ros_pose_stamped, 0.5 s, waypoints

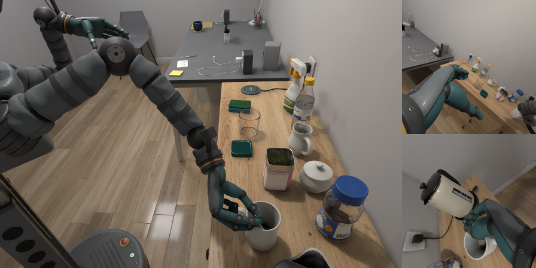R 381 -584 136, 40 -85 -35, -89 -25 -39, 0, tips 15 40 123, 24 50 125, 6 52 125, -10 43 56, -22 42 51. L 401 63 382, 16 -86 -49, -99 -15 -6, 96, tips 15 12 123, 21 -106 124, 4 -106 125, -13 -107 122, -28 -104 102. Camera 137 -755 590, 47 64 -61, 77 -63 -7
right_pose: {position: {x: 0.3811, y: -0.5835, z: 0.1363}, orientation: {x: 0.582, y: -0.579, z: 0.535, w: 0.197}}
right_gripper: {position: 0.0000}
right_thumb: {thumb_x: 0.0149, thumb_y: 0.0397, thumb_z: 0.1235}
right_index: {index_x: 0.0236, index_y: 0.0502, index_z: 0.1254}
right_middle: {middle_x: 0.0062, middle_y: 0.0522, middle_z: 0.1254}
right_ring: {ring_x: -0.0103, ring_y: 0.0429, ring_z: 0.0556}
right_little: {little_x: -0.0219, little_y: 0.0416, little_z: 0.0507}
left_pose: {position: {x: 0.4007, y: 0.0630, z: 0.3820}, orientation: {x: 0.644, y: -0.573, z: 0.402, w: 0.308}}
left_gripper: {position: 0.0960}
left_thumb: {thumb_x: 0.0150, thumb_y: 0.0120, thumb_z: 0.1231}
left_index: {index_x: 0.0211, index_y: -0.1056, index_z: 0.1242}
left_middle: {middle_x: 0.0040, middle_y: -0.1062, middle_z: 0.1253}
left_ring: {ring_x: -0.0126, ring_y: -0.1069, ring_z: 0.1215}
left_little: {little_x: -0.0282, little_y: -0.1043, little_z: 0.1022}

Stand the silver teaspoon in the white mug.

right_pose: {position: {x: 0.3859, y: -0.5822, z: 0.1261}, orientation: {x: 0.582, y: -0.580, z: 0.535, w: 0.195}}
right_thumb: {thumb_x: 0.0179, thumb_y: 0.0517, thumb_z: 0.1195}
right_index: {index_x: 0.0224, index_y: 0.0436, index_z: 0.1225}
right_middle: {middle_x: 0.0058, middle_y: 0.0471, middle_z: 0.1231}
right_ring: {ring_x: -0.0106, ring_y: 0.0424, ring_z: 0.0559}
right_little: {little_x: -0.0215, little_y: 0.0416, little_z: 0.0508}
left_pose: {position: {x: 0.4011, y: 0.0628, z: 0.3818}, orientation: {x: 0.644, y: -0.573, z: 0.402, w: 0.308}}
